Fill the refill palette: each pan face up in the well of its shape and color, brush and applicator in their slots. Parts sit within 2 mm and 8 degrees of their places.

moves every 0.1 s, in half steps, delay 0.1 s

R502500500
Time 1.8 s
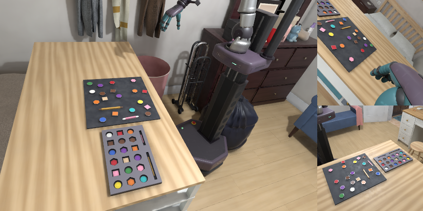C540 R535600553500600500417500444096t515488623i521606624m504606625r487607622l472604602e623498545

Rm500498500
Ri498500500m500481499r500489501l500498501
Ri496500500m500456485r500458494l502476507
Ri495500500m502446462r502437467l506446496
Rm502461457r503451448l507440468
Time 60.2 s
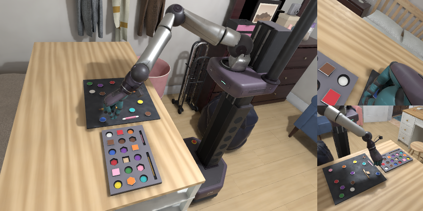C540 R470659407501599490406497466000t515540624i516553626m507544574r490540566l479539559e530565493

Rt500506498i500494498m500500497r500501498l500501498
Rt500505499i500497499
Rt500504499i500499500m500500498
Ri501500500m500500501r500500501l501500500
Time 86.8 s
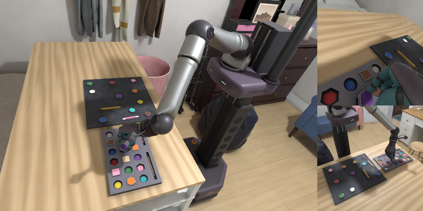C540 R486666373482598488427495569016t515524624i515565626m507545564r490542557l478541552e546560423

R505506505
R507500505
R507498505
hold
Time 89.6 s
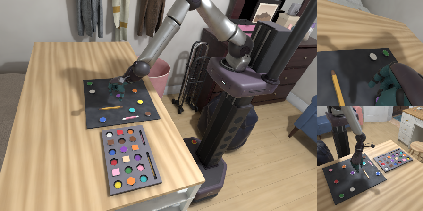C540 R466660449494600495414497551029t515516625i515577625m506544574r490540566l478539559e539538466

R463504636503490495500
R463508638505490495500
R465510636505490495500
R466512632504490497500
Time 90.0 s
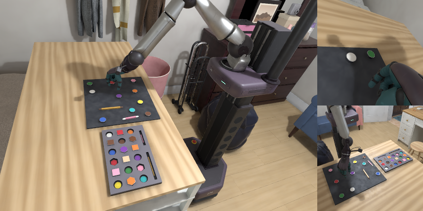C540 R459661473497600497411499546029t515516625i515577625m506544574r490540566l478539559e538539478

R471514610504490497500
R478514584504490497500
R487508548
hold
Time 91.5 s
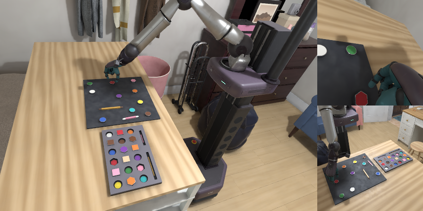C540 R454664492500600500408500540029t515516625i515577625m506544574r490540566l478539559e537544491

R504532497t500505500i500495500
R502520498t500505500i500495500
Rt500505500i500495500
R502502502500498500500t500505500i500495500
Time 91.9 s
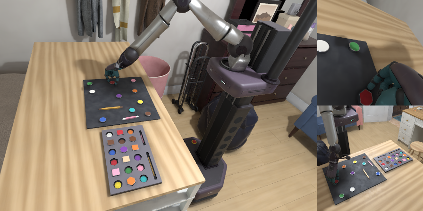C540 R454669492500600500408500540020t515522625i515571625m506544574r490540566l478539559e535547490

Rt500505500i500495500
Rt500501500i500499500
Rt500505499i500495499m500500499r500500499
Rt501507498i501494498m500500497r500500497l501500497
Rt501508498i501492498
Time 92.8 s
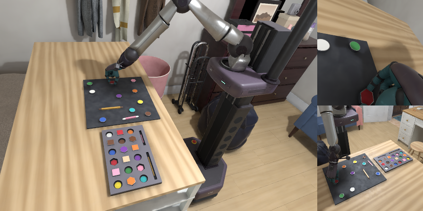C540 R454669492500600500408500539014t515527624i515567625m506544569r490540561l479540555e535548490

R510466457498504502500m500500497r500501498l500501498
R517470421496506503500m500500497r500501498
R523476395496508503500e505472436
R525478381497510505500
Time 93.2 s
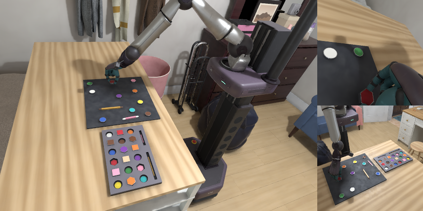C540 R455663484499600499409499541014t515527624i515567625m506544565r490541559l478541553e537543487

R527482374497510505500r500501499l500501499
R527486372497508505500
R527488374496508503500
R527492374496508503500
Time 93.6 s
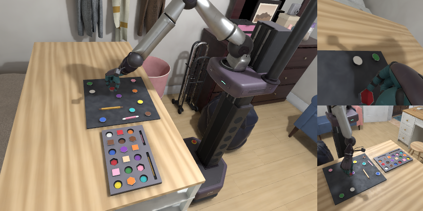C540 R459660462496600497411498546014t515527624i515567625m506544565r490542558l478541552e538539474

R527492374495508503500
R527494372495508505500
R527494372497508505500
R527496372496508503500
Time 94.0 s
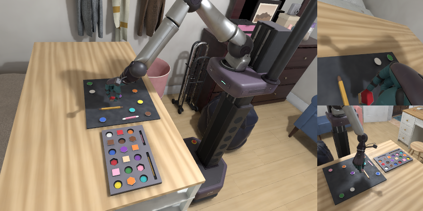C540 R463659440493600494414497551014t515527624i515567625m506544565r490542558l478541552e538539463

R527498372496508503500
R525498374495508503500
R527498374495508505500
R527500374497508505500
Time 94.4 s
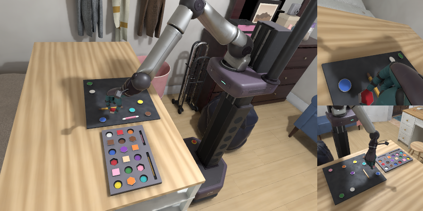C540 R468659417491599493417497555014t515527624i515567625m506544565r490542558l478541552e539543452

R527500374497508505500
R525502374496510503500
R525502374495510503500
R525504374495508505500
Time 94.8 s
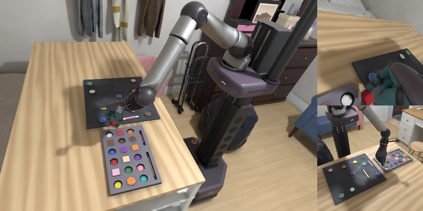C540 R471659398489599491419496559014t515527624i515567625m506544565r490542558l478541552e540549440

R527506374495508505500
R528508376495508505500
R528512376495508505500
R524514389497508505500
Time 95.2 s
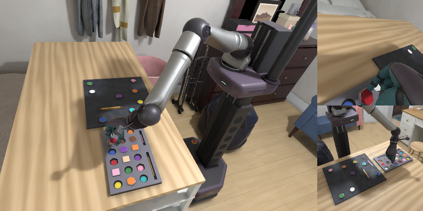C540 R476661373485598489423495564014t515527624i515567625m506544565r490542558l478541552e543559427

R521514412497508505500t502509498r500501499
R513510444496506503500
R509504474496504503500
R503500493
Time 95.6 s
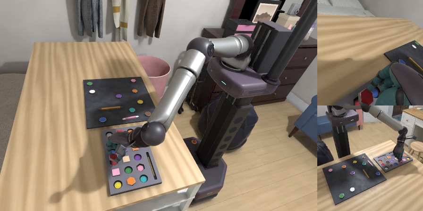C540 R479663358483598489426495567014t516527624i515567625m506544565r490542557l478541552e548572416

hold
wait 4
R501498504t500508498
hold
hold
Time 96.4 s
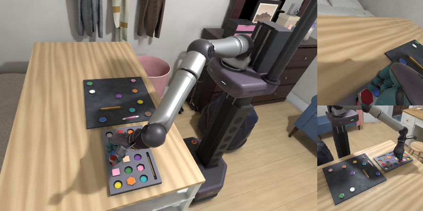C540 R479663357482598488426495567014t516527624i515567625m506544565r490542557l478541552e549573415

R501506504
R503514504500498500500
R503518504
R503518504
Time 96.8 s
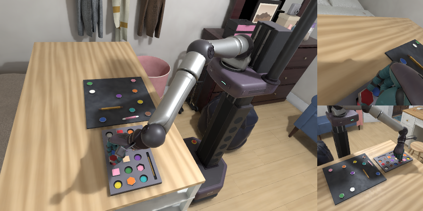C540 R479664357482598488426495567014t515527624i515567625m506544565r490542557l478541552e549574415

R505512503
R505506503
R507500505
R507498505
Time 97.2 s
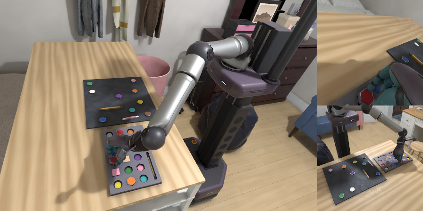C540 R479667357482598488426495567014t515527624i515567625m506544565r490542557l478541552e549575415

hold
hold
hold
Rt500506499i500494499
R503498504500500498500t500502500i500498500
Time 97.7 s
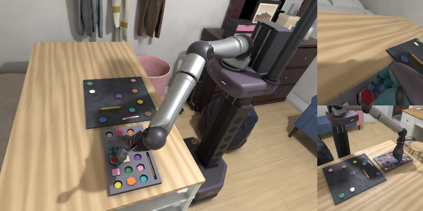C540 R480667358482598488426495567014t515527624i515567625m506544565r490542557l478541552e549575415

R501496504502500498500t500499500i500501500
R501494504t500497500i500503500
R503488504t500495500i500505500
R504478507t500491500i500509500m500499504r500500503l500499502
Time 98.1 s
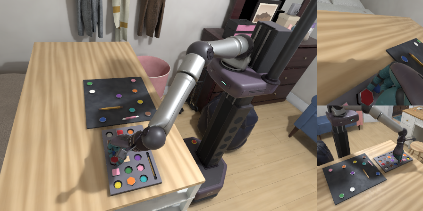C540 R480667358483598489426495567018t515524625i515570625m506544565r490542557l478541552e549575415

R503474534502498498500i500506500m500500506r500499504l501497503e493456516
R501474567m500500506l500499503
R503478604503496495500t500499500m500500505r500497504l500500502
R504480628503494495500m500500504r500498504l500500502
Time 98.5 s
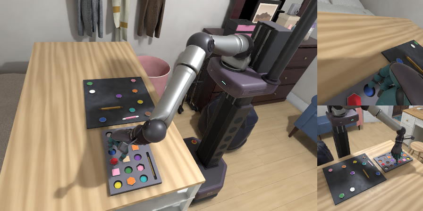C540 R480663364484598489425495566029t515516625i515577626m506544571r490541561l478540555e548568418

R506484638503494495500
R507486642503494495500r500500502l500500502
R507490642503496495500
R505492642505496495500r500501501l501500502
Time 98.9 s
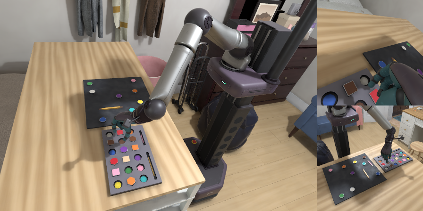C540 R481661387487599490422496563029t515517625i515577626m506544574r490539565l478540558e544552431

R505494642505494495500
R505494642e503446563
R507496642503494495500
R507496642503494495500
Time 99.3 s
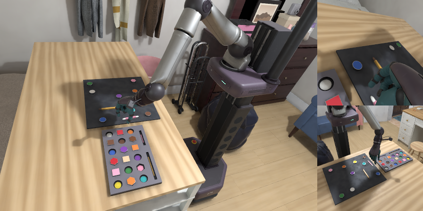C540 R481660409489599492421496561029t515517625i515577626m506544574r490540566l479539559e543541443

R507498642503494495500
R507498642503496495500
R507498642504496497500
R506498640504496497500
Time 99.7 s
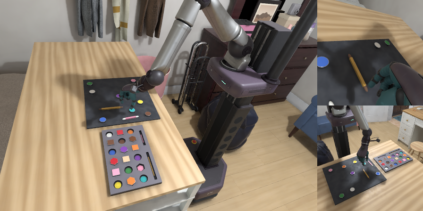C540 R482660436492600494418497558029t515517625i515577626m506544574r490540566l479539559e544534454

R506500640503494495500
R505502642503494495500
R505504642503494495500
R506504640504494497500
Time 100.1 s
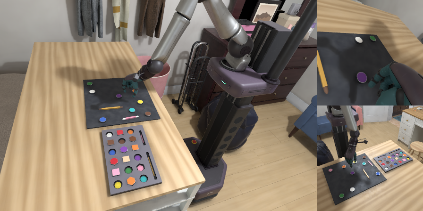C540 R483660460495600496416498555029t515517625i515577626m506544574r490540566l479539559e545530465

R506506640504496497500
R506508640504496497500e500502582
R506510640503494495500e502508589
R507512635503494495500e504512591
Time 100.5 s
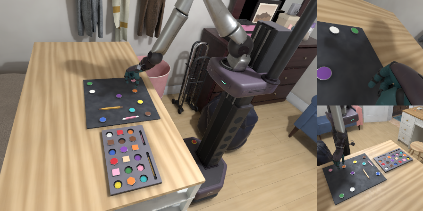C540 R484661484497600498415499552029t515517625i515577626m506544574r490540566l479539559e545529477

R507514613503494495500e503514575
R505512585504496497500e501514555
R504508548e500510531
R502504522502498500500e499506515
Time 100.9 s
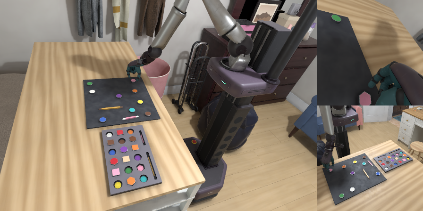C540 R484664503500600499413500549029t515517625i515577626m506544574r490540566l479539559e545531491

Re499502504
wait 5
R502498498
hold
hold
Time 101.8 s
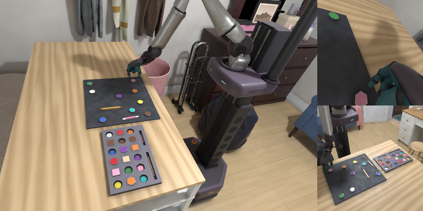C540 R484664504500600500413500549029t515517625i515577626m506544574r490540566l479539559e545532493

hold
R504516499t500505500i500495500
R502530500
R502532500500502500500t500505500i500495500
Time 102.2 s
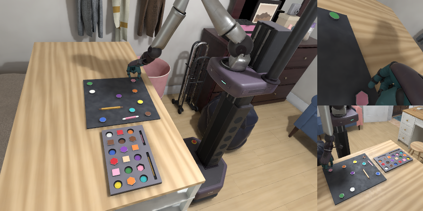C540 R484665504500600500413500549025t515519625i515574626m506544574r490540566l479539559e545532493

R502520500t500505500i500494500
R502508500t500504500i500494500
Rt500505500i500494500
R502500500500498500500t500505500i500494500
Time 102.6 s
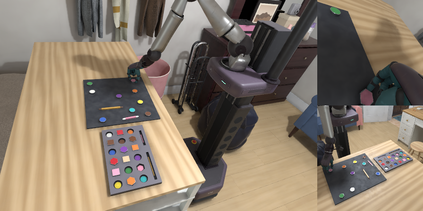C540 R484669504500600500413500550017t515524625i515568626m506544574r490540566l479539559e543535494

Rt500502499i500497499
Rt500506498i501493498m500500498r500500498l500500499
Rm500500497r500500497l500500497
Rt500507499m500500497
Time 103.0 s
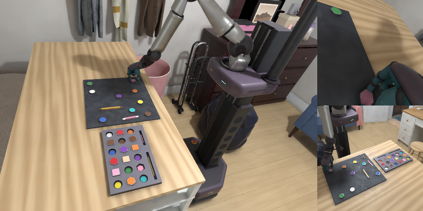C540 R484669504500600500413500549015t515525624i515566625m506544573r490540565l479539558e543536494

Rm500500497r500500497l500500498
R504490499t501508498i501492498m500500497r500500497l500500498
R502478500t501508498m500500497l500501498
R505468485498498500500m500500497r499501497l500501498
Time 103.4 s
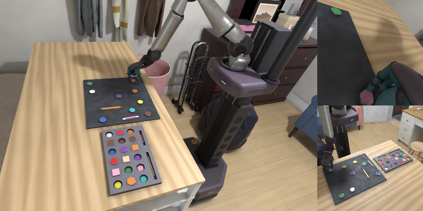C540 R484669504500600500413500549015t515526624i515566625m506544569r491540561l479540555e543535494

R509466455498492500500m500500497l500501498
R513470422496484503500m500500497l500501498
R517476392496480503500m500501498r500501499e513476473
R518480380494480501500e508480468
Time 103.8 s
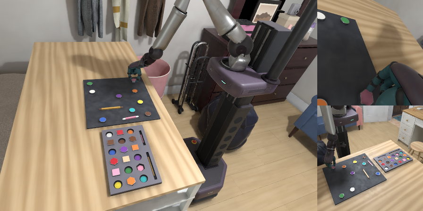C540 R486663495499600499410500544015t515526624i515566625m507544565r490541558l478541553e545531491

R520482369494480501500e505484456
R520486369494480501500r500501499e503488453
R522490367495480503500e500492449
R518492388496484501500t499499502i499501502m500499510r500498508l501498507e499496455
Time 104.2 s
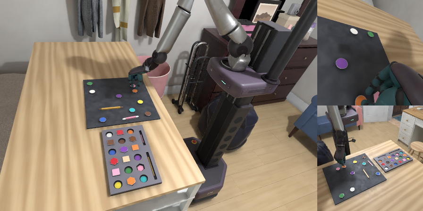C540 R489661473499600495405501533004t516533623i516559624m507545564r490542557l478541552e547528484

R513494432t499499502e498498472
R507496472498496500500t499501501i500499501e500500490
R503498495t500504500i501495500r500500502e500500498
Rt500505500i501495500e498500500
